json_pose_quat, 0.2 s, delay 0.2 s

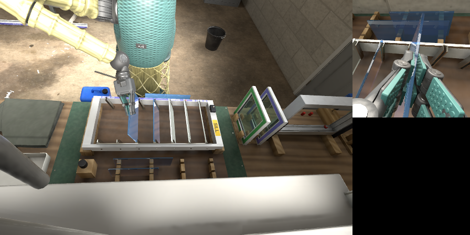R 630 -11 947, 75 26 -60, 5 -94 -35, 5. Base. Camera 1126 93 1648, -56 13 -82, 2 99 15
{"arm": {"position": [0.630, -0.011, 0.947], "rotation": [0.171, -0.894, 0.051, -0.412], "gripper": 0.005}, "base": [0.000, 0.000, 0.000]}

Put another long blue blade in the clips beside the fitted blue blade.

{"arm": {"position": [0.627, -0.001, 0.920], "rotation": [0.171, -0.889, 0.055, -0.422], "gripper": 0.000}}
